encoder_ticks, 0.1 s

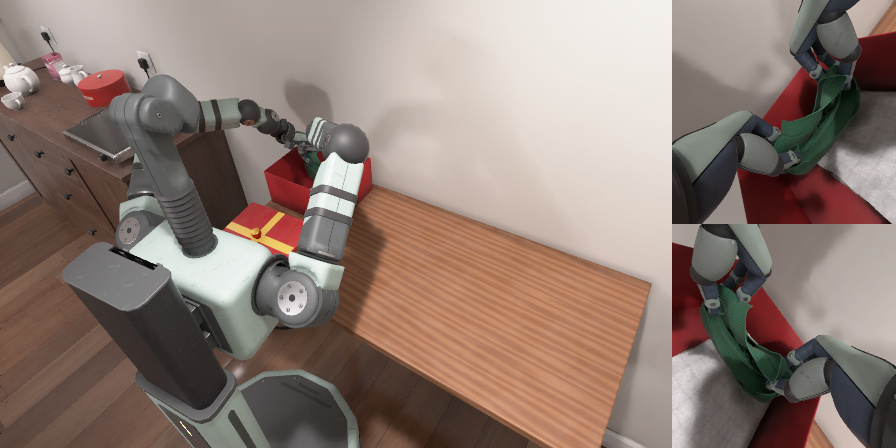R joints 129 -1 46 81 38 -8 -4, 604 18 103, 1 10 -99, 100 9 2, 5, tips 13 27 105, 19 44 106, 3 45 105, -11 38 102. L joints 125 30 52 88 37 -9 -43, 611 130 104, -1 -11 -99, -94 34 -2, 2, tips 14 -30 105, 18 -44 106, 3 -45 105, -11 -39 102. Torso joints 581. Base. Camera -293 -563 863, 60 42 -67, 49 -87 -11
3521,2034,2569,2974,2485,1959,1997,5,13,27,105,19,44,106,3,45,105,-11,38,102,3471,2387,2638,3050,2469,1941,1561,2,14,-30,105,18,-44,106,3,-45,105,-11,-39,102,581,0,0,2048

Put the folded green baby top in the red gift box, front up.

3523,2037,2576,3010,2491,1975,2017,0,16,59,89,15,22,95,4,38,101,-11,38,102,3476,2401,2631,3091,2474,1959,1570,0,16,-61,89,16,-23,96,4,-36,101,-11,-39,102,581,0,0,2048
